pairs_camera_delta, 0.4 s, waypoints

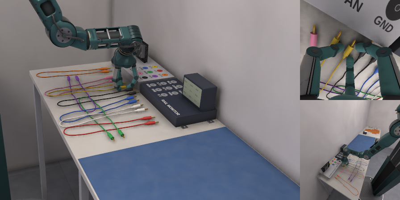R -110 -59 1576, -6 89 45, 44 43 -79, 29, tips 0 -23 152, 19 11 152, -20 11 152. Base. Camera 677, 6 -89 -45

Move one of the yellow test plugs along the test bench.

position x=+0 y=+4 z=+1 rotation rx=+0.0 ry=+0.1 rz=-0.1 grip=-29 thumb thumb_x=+0 thumb_y=+15 thumb_z=-6 index index_x=-19 index_y=-11 index_z=-9 middle middle_x=+19 middle_y=-11 middle_z=-9
